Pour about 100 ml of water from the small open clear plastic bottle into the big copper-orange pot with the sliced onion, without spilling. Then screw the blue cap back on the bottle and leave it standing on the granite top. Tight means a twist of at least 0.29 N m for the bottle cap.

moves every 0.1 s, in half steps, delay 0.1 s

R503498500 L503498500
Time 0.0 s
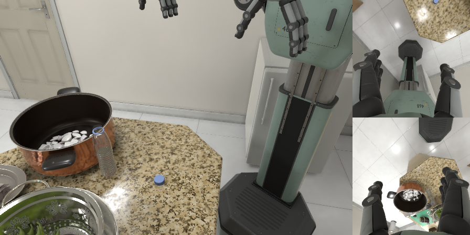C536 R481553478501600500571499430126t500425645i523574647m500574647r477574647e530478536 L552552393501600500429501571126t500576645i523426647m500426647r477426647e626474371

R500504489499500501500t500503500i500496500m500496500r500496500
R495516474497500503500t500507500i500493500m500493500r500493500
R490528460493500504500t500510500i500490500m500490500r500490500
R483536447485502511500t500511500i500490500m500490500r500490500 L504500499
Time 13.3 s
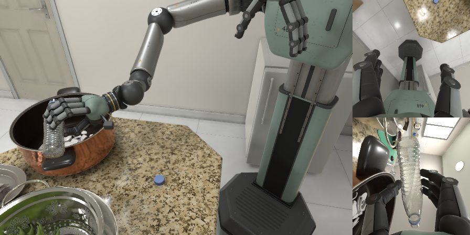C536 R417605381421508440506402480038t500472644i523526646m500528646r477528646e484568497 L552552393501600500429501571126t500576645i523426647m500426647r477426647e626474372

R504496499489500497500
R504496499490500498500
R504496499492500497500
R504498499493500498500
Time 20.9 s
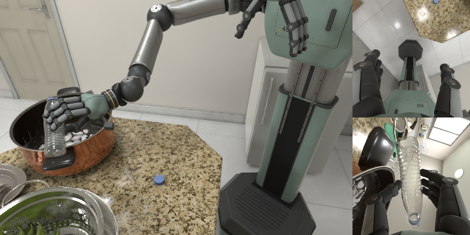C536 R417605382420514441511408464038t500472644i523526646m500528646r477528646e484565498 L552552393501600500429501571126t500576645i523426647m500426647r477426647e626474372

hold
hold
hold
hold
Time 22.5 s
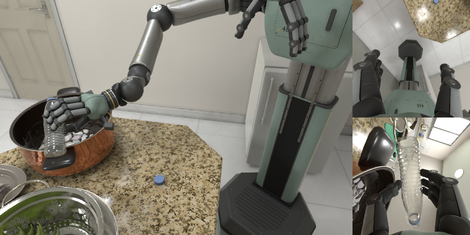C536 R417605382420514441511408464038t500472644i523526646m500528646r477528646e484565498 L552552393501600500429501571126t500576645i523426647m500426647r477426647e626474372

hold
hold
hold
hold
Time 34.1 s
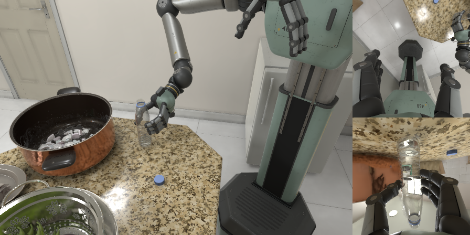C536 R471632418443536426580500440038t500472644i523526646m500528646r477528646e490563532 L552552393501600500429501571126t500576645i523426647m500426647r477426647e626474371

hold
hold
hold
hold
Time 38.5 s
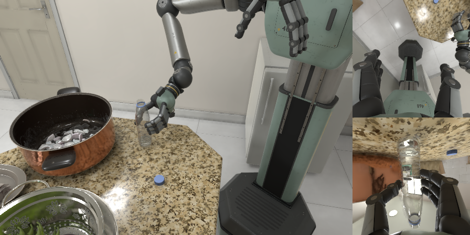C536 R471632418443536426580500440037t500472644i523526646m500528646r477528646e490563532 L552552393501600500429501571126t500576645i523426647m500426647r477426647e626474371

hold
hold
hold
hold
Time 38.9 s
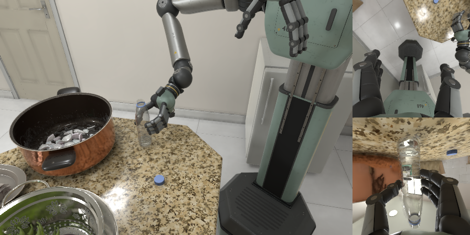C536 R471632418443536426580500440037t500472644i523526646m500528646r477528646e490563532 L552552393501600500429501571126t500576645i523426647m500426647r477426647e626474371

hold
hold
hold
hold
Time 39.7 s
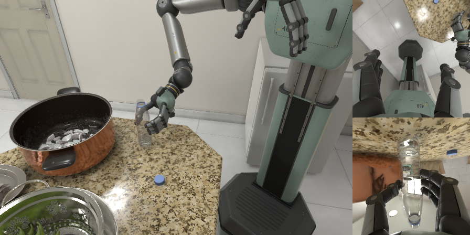C536 R471632418443536426580500440037t500472644i523526646m500528646r477528646e490563532 L552552393501600500429501571126t500576645i523426647m500426647r477426647e626474371

hold
hold
hold
hold
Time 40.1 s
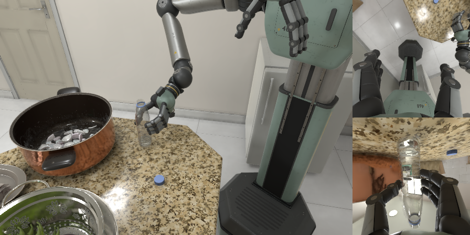C536 R471632418443536426580500440037t500472644i523526646m500528646r477528646e490563532 L552552393501600500429501571126t500576645i523426647m500426647r477426647e626474371

hold
hold
hold
hold
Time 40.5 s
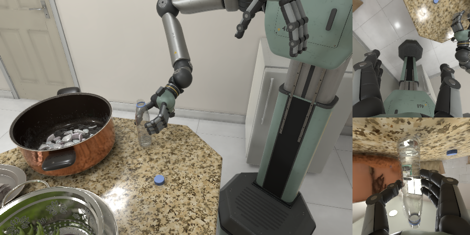C536 R471632418443536426580500440037t500472644i523526646m500528646r477528646e490563532 L552552393501600500429501571126t500576645i523426647m500426647r477426647e626474371

hold
hold
hold
hold
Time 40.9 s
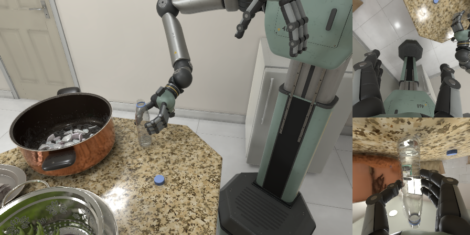C536 R471632418443536426580500440037t500472644i523526646m500528646r477528646e490563532 L552552393501600500429501571126t500576645i523426647m500426647r477426647e626474371

hold
hold
hold
hold
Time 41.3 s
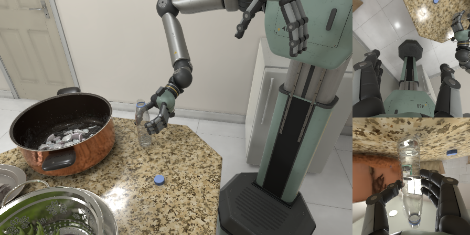C536 R471632418443536426580500440037t500472644i523526646m500528646r477528646e490563532 L552552393501600500429501571126t500576645i523426647m500426647r477426647e626474371

hold
hold
hold
hold
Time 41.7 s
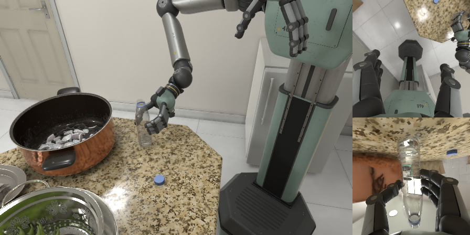C536 R471632418443536426580500440037t500472644i523526646m500528646r477528646e490563532 L552552393501600500429501571126t500576645i523426647m500426647r477426647e626474371

hold
hold
hold
hold
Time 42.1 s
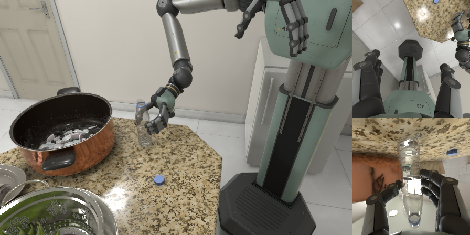C536 R471632418443536426580500440037t500472644i523526646m500528646r477528646e490563532 L552552393501600500429501571126t500576645i523426647m500426647r477426647e626474371

hold
hold
hold
Rt500514496r500495499
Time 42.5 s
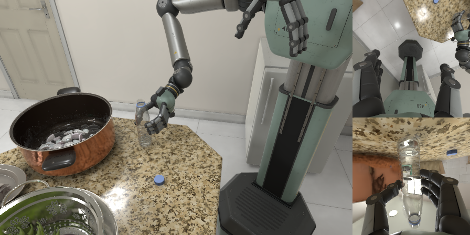C536 R471632418443536426580500440037t500472644i523526646m500528646r477528646e490563532 L552552393501600500429501571126t500576645i523426647m500426647r477426647e626474371

Rt500507500i500499501m500499501r500502502
Rt500489506i500513504m500512504r500527504
Rt500466505i500535504m500532504r500558494
Rt500455501i500538501m500539500r500566483
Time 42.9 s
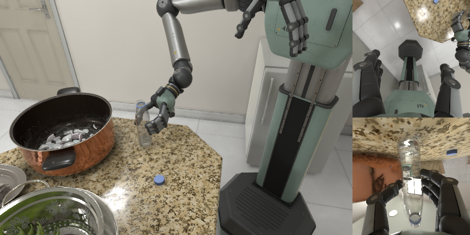C536 R471632418443536426580500440041t500472646i523529648m500531648r477533649e490563532 L552552393501600500429501571126t500576645i523426647m500426647r477426647e626474371

Rt500461496i500536496m500531497r500551479
Rm500519496
Rt500490497i500511497m500510497r500511492
Rt500495498
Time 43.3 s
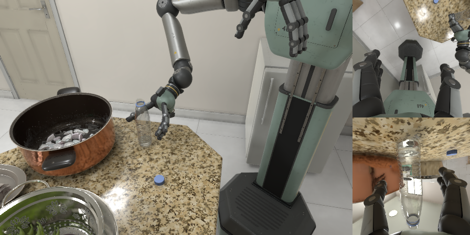C536 R471633418444536426580500440120t500430647i523570648m500568648r477599632e490563532 L552552393501600500429501571126t500576645i523426647m500426647r477426647e626474371

Rt500496499
hold
Rt500498499
R507496504t500502500i500497500m500498500 L504504502t500497500i500503500m500503500r500503500
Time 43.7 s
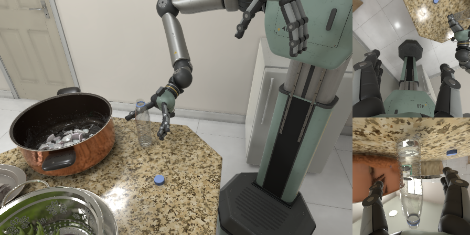C536 R471632418444536426580500440126t500425645i523574647m500573647r477603629e490563532 L552552393501600500429501571126t500576645i523426647m500426647r477426647e626474372

R516490518t500506500i500494500m500494500 L504520510501498501500t500494500i500506500m500506500r500506500
R530484529501500501500t500509500i500491500m500491500 L505536520506496503500t500491500i500509500m500509500r500509500
R547482536501496501500t500510500i500490500m500489500 L505548526513490505500t500490500i500510500m500510500r500510500
R561486533504492502500t500510500i500489500m500489500 L505552526520484506500t500490500i500511500m500511500r500511500
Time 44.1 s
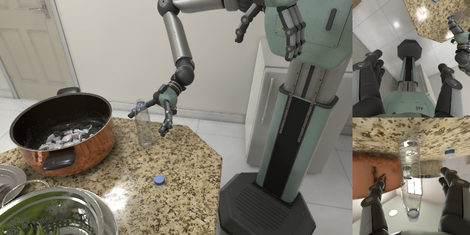C536 R474631422443536426580501440120t500430646i523568647m500568647r477603629e492563535 L552557396500600502428499570121t500570645i523432647m500432647r477432647e625476368

R569494521511484503500t500508499i500489499m500489499 L505552523525478509500t500492500i500511500m500511500r500511500
R569500507515476505500t500507499i500489499m500489499 L505546520528476509500t500493500i500511500m500511500r500511500
R564504498518472505500t500506499i500489500m500489500 L506544519528478509500t500494500i500511500m500511500r500511500
R557508493520470503500t500506499i500489500m500489500 L506542519527478511500t500494500i500511500m500511500r500511500
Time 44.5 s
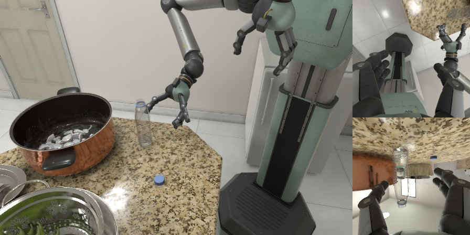C536 R487629426451540422586507450096t500440645i523555646m500554646r477603629e495561541 L552568401493598518419484557098t500560646i523445647m500445647r477445647e626488354

R554508490521468502500t500507500i500489501m500488501 L505540520527476511500t500493500i500504500m500504500r500504500
R553510489521470502500t500508500i500488500m500488500 L502540520528476509500t500492499i500504500m500504500r500504500
R553508486523470504500t500510500i500488500m500488500 L499540517528478509500t500491499i500504500m500504500r500504500
R553510483524472505500t500510500i500495500m500495500 L497542514528478509500t500498500i500501500m500501500r500501500e527564461
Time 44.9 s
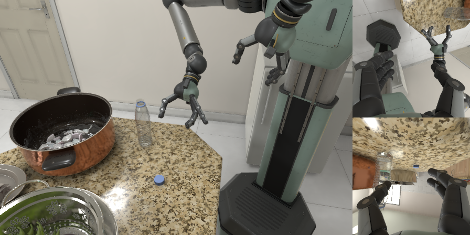C536 R499632424468551420595515472077t500447645i523542647m500541647r477603629e496557544 L552577406481592535413468537083t500554646i523453647m500453647r477453647e631503341

R553510483527474505500t500510500i500495500m500495500e478488468 L494540514527476511500t500491500i500507500m500507500r500507500
R553510481527474505500t500510500i500497500 L490540515527476511500t500500499i500501500m500501500r500501500
R549508476527474505500t500510500 L485540514527478511500t500497500
R542510469527474505500t500501500m500498500 L481538509527478511500t500495500i500502500m500502500r500502500
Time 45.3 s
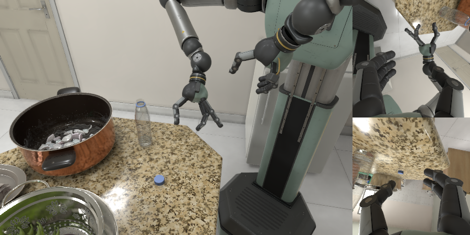C536 R511635421482565426597522496059t500457645i523535647m500534647r477603629e492555538 L550586410467581548411456513071t500547645i523458647m500458647r477458647e637517333

R525508457527474505500t500505499i500494499m500495499r500498501 L478536509528476509500t500483499i500508499m500508499r500508499
R509506451527476505500t500502500i500499500m500499500r500500499 L476532509525476509500t500499500i500499500m500499500r500499500
R492502447528474507500t500501500i500499500r500500499e467462386 L471532508522472506500t500501500
R478500450528474507500t500503500i500503500m500503500e479458393 L470528506520470503500i500495500m500495500r500495500
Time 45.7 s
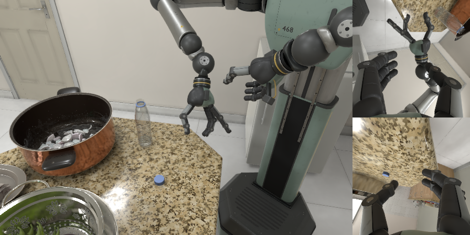C536 R516637412492578438595525519051t500462645i523531646m500531646r477601630e484552519 L544594413453568556414450488059t500539645i523462646m500462646r477462646e640532329

R469496455527476505500i500502500m500502500r500501500e488456405 L469526507520470503500
R466494458527476505500i500501500r500500501e496460411 L466526507520470503500
R465496459528474507500r500500501 L464524506520468503500
R465496456528474507500 L464524506520468503500
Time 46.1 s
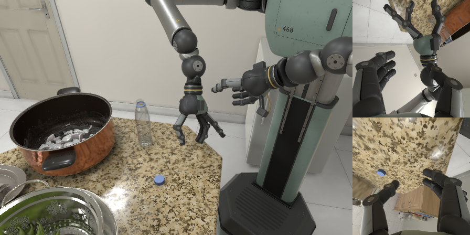C536 R510637402499589454588523541051t500464645i523533646m500533646r477603628e481542498 L536600414439558553421452462069t500544645i523457647m500457647r477457647e638543328

R465494456527476505500 L464524506518470502500
R466496458525476506500 L466524505518470502500
R466496458525474506500r500501499 L466522505520468503500e480550511
R466496458525474506500 L466522507520470503500
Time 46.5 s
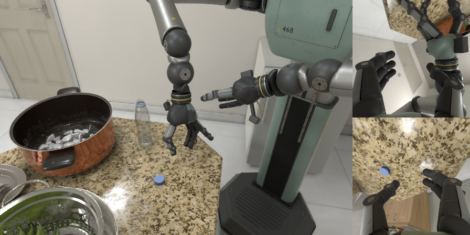C536 R502637393502596473577516562050t500465645i523533646m500533646r477602630e484537478 L527606414426550545434458438069t500544645i523457647m500457646r477457646e634554329

R465494456525476506500 L466524507518470502500
R462496453525478506500 L466526507518468502500
R461496452521480505500 L464524506520468503500
R462496456515486505500 L464524506520470503500
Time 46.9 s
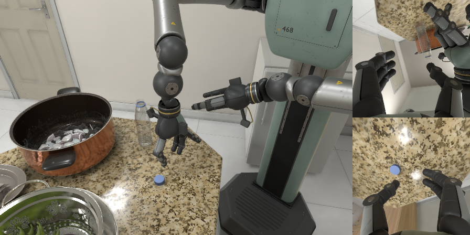C536 R493636383502600492563505577050t500465645i523533646m500533646r477601630e492533457 L519611415416543533452468419069t500544645i523457646m500457646r477457646e629566333

R469496464507492504500 L463524507520468503500
R478496477503496503500 L464522509518468502500
R489496491 L464524512518468502500e466556540
L462524509518470505500e463550543
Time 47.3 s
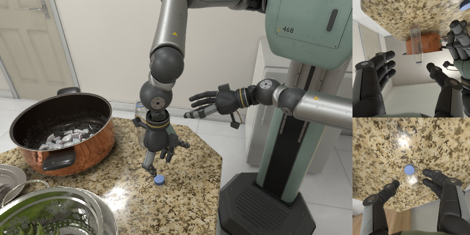C536 R486636375500600500557500582050t500465645i523533646m500533646r477601630e501535443 L510617416409538518473481406069t500544645i523457646m500457646r477457646e623580340

L459526509520470503500
L456528508518470502500
L453530508513476502500
L454530507510482502500
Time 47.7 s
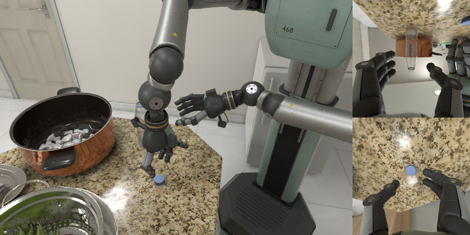C536 R486636374500600500557500582050t500465645i523533646m500533646r477601630e502535442 L501623417406535502496495400069t500544645i523457646m500457646r477457646e614591350

R501498501 L462524506507490502500
L474516505503496500500
L490508501500498500500
hold
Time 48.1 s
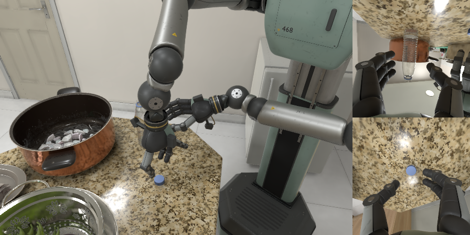C536 R486636374500600500557500582050t500465645i523533646m500533646r477601630e502535442 L492629418406535495505500400069t500544645i523457646m500457646r477457646e608596358

hold
hold
hold
L503498503
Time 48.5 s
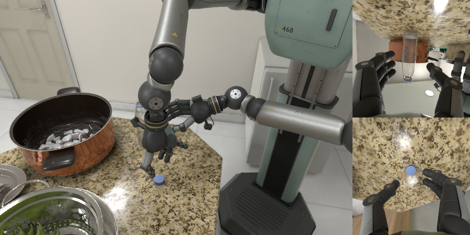C536 R486636374500600500557500582050t500465645i523533646m500533646r477601630e502535442 L492629418406534495505500400069t500544645i523457646m500457646r477457646e608596359

R501500504
hold
L504498502
R501498501
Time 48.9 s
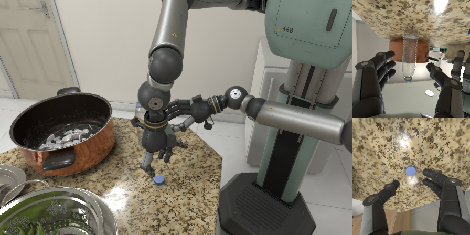C536 R486636375500600500557500582050t500465645i523533646m500533646r477601630e502535443 L492629418406534495505500400069t500544645i523457646m500457646r477457646e608596359

hold
hold
hold
hold
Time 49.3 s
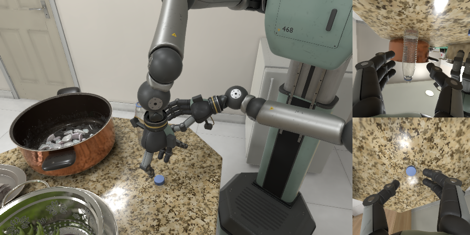C536 R486636375500600500557500582050t500465645i523533646m500533646r477601630e502535443 L492629418406534495505500400069t500544645i523457646m500457646r477457646e608596358

hold
hold
hold
hold
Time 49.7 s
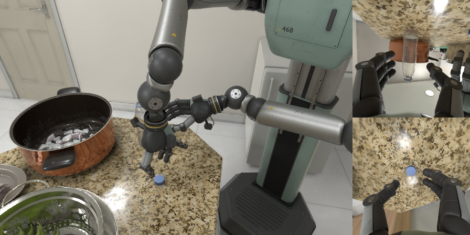C536 R486636375500600500557500582050t500465645i523533646m500533646r477601630e502535443 L492629418406534495505500400069t500544645i523457646m500457646r477457646e608596358

hold
hold
hold
hold
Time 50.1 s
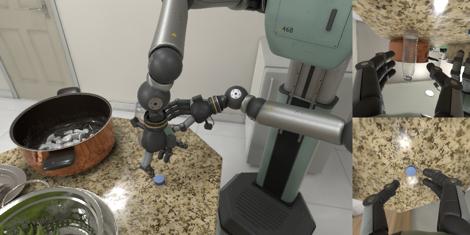C536 R486636375500600500557500582050t500465645i523533646m500533646r477601630e502535443 L492629418406534495505500400069t500544645i523457646m500457646r477457646e608596358

hold
hold
hold
hold
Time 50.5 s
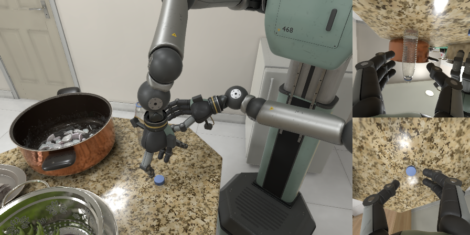C536 R486636375500600500557500582050t500465645i523533646m500533646r477601630e502535443 L492629418406534495505500400069t500544645i523457646m500457646r477457646e608596358

hold
hold
hold
hold
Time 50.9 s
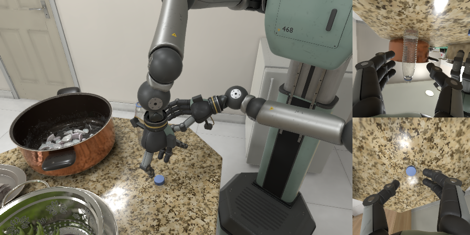C536 R486636375500600500557500582050t500465645i523533646m500533646r477601630e502535443 L492629418406534495505500400069t500544645i523457646m500457646r477457646e608596358

hold
R503510503t500501500i500499500m500499500 L490500501t500499500i500501500m500501500r500501500
R504524502t500505500i500496500m500496500 L474504502t500496500i500505500m500505500r500505500
R503534500t500504500i500497500m500497500r500501499 L463508502t500492499i500504500m500504500r500504500
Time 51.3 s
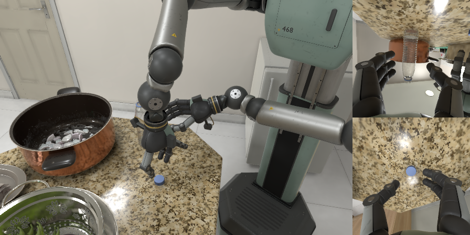C536 R486637375499600500557500582050t500465645i523533646m500533646r477601630e502536443 L491629418406534495505500400069t500544645i523457646m500457646r477457646e607596359

R500534500t500501500i500499500m500499500 L456510500t500499500i500501500m500501500r500501500
R501534499t500501500i500499500 L453510500t500498500i500502500m500502500r500502500
R504532502t500506499i500495499m500495499r500501499 L455510501
R504526502t500501500i500499500m500499500r500502498 L460510502
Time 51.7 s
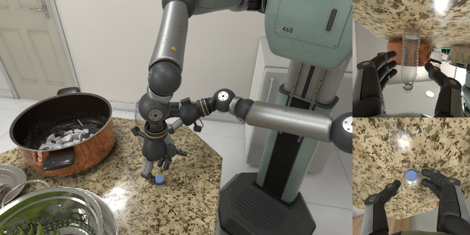C536 R485645374500600500557500582045t500468645i523531647m500531646r477601631e503541441 L481631418406534495505500400062t500540645i523460646m500460646r477460646e603597364

R503520500t500504500i500497500m500497500 L467506500
R503514500t500499500i500501500m500501500r500503497 L476504501
R501510501i500501500 L486504500
Rm500501500 L494500503
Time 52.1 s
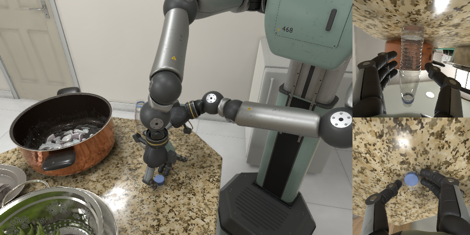C536 R486650374500600500557500582040t500471645i523528646m500528646r477600631e503544440 L473633418406534495505500400060t500540645i523462647m500462647r477462647e599597369

R504500502 L500498500
hold
hold
Rm500500501
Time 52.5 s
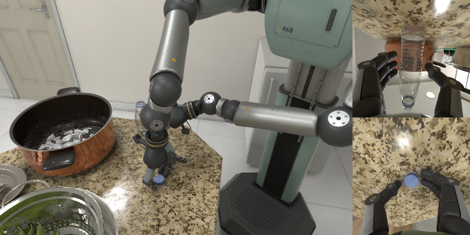C536 R486651374500600500557500582042t500469645i523529646m500529646r477600631e503545440 L472634418406534495505500400060t500540645i523462647m500462647r477462647e598597369

hold
Ri500500501
hold
hold
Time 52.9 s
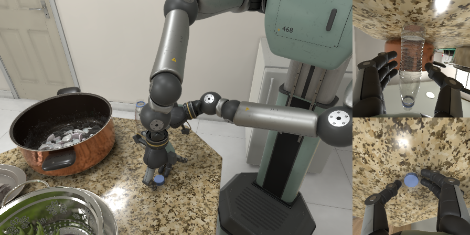C536 R486650374500600500557500582041t500469645i523529646m500528647r477600631e503545440 L472634418406534495505500400060t500540645i523462647m500462647r477462647e598597369

hold
Rm500501500
hold
Ri500500499
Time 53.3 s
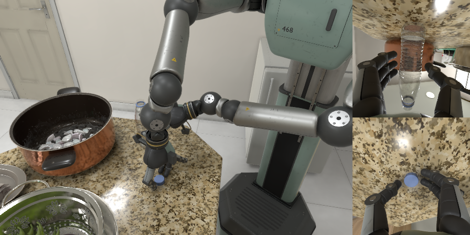C536 R486650374500600500557500582041t500469645i523529647m500528647r477600631e503545440 L472633418406534495505500400060t500540645i523462647m500462647r477462647e598597369

hold
hold
hold
hold
